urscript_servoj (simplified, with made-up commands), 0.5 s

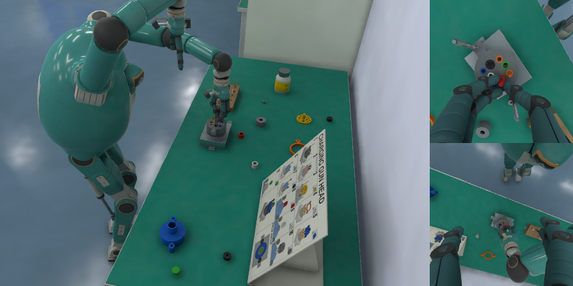R joints -7 147 55 101 -34 94 139, 322 -187 395, 0 0 -100, 0 100 0, 126, tips 0 -75 146, 12 74 147, -12 74 147. L joints 103 2 -66 47 86 -89 1, 486 -167 98, -5 -9 -99, -45 89 -6, 2, tips 0 11 146, 12 -11 147, -12 -5 145. Torso joints 469. Base. Camera 182 -1469 1067, 17 75 -64, 98 -19 3
right: servoj([-0.1246, 2.5638, 0.9574, 1.7667, -0.5932, 1.6412, 2.4305])
right: rq_move(0)
right: set_thumb([0.000, -0.075, 0.146])
right: set_index([0.012, 0.074, 0.147])
right: set_middle([-0.012, 0.074, 0.147])
left: servoj([1.7929, 0.0431, -1.1472, 0.8132, 1.5095, -1.5606, 0.0149])
left: rq_move(251)
left: set_thumb([0.000, 0.011, 0.146])
left: set_index([0.012, -0.011, 0.147])
left: set_middle([-0.012, -0.005, 0.145])
set_torso([0.469])
set_base([0.000, 0.000, 0.0000])

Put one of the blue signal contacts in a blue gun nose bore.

left: servoj([1.7934, 0.0437, -1.1465, 0.8139, 1.5102, -1.5615, 0.0153])
left: rq_move(230)
left: set_thumb([0.000, 0.014, 0.145])
left: set_index([0.012, -0.015, 0.147])
left: set_middle([-0.012, -0.013, 0.146])
